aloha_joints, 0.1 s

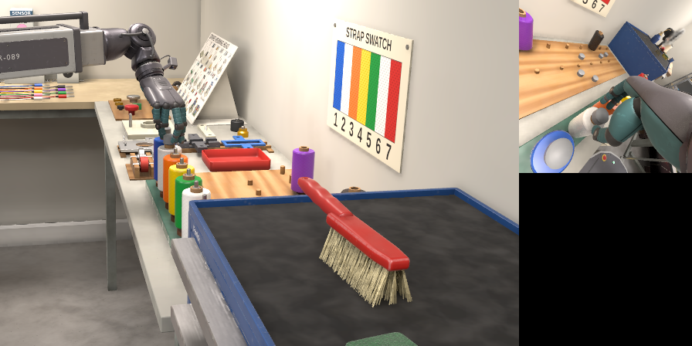R joints -22 92 40 -37 -90 86, 593 100 166, 0 -1 -100, 43 -90 1, 44, tips 15 16 122, 24 76 124, 6 74 123, -8 29 68, -17 31 59. Torso joints 607. Base. Camera 332 -1589 589, 26 92 -28, 96 -26 4
[-0.384, 1.605, 0.040, -0.654, -1.564, 1.505, 0.47, 0.015, 0.016, 0.122, 0.024, 0.076, 0.124, 0.006, 0.074, 0.123, -0.008, 0.029, 0.068, -0.017, 0.031, 0.059, 0.607, 0.000, 0.000, 0.000]

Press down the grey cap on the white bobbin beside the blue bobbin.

[-0.392, 1.638, 0.042, -0.654, -1.596, 1.492, 0.52, 0.015, 0.015, 0.122, 0.024, 0.078, 0.123, 0.006, 0.079, 0.123, -0.009, 0.031, 0.075, -0.017, 0.032, 0.068, 0.607, 0.000, 0.000, 0.000]
